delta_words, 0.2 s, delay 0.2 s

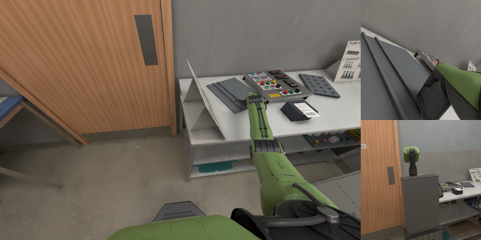R 449 558 620, 17 94 29, 47 -34 82, 0, tips 21 44 80, 17 47 124, 6 44 74, -10 40 66. Base. Camera 577, 0 76 65, 100 0 0

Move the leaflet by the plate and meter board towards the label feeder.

R left 11 away 2 ccw 1t500500500i499500500m500499500r500500501 B500500500
